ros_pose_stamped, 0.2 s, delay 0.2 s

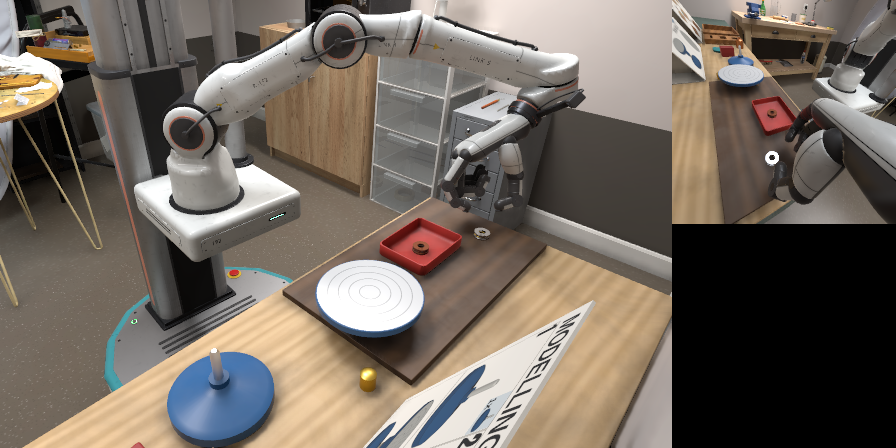R 587 309 814, 32 -27 -91, -64 -77 0, 26, tips 23 34 154, 24 100 156, 9 62 105, -14 57 94, -31 56 85. Camera 961 -417 1273, -62 57 -54, 67 74 1
pose: {position: {x: 0.5869, y: 0.3094, z: 0.8140}, orientation: {x: 0.919, y: -0.334, z: 0.199, w: 0.075}}
gripper: {position: 0.0257}
thumb: {thumb_x: 0.0234, thumb_y: 0.0336, thumb_z: 0.1541}
index: {index_x: 0.0235, index_y: 0.0996, index_z: 0.1563}
middle: {middle_x: 0.0089, middle_y: 0.0616, middle_z: 0.1051}
ring: {ring_x: -0.0137, ring_y: 0.0572, ring_z: 0.0941}
little: {little_x: -0.0305, little_y: 0.0557, little_z: 0.0847}

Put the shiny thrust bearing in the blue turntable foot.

pose: {position: {x: 0.5997, y: 0.2975, z: 0.7781}, orientation: {x: 0.918, y: -0.334, z: 0.199, w: 0.075}}
gripper: {position: 0.0216}
thumb: {thumb_x: 0.0234, thumb_y: 0.0366, thumb_z: 0.1541}
index: {index_x: 0.0235, index_y: 0.0970, index_z: 0.1563}
middle: {middle_x: 0.0089, middle_y: 0.0614, middle_z: 0.1053}
ring: {ring_x: -0.0148, ring_y: 0.0572, ring_z: 0.0941}
little: {little_x: -0.0295, little_y: 0.0557, little_z: 0.0847}
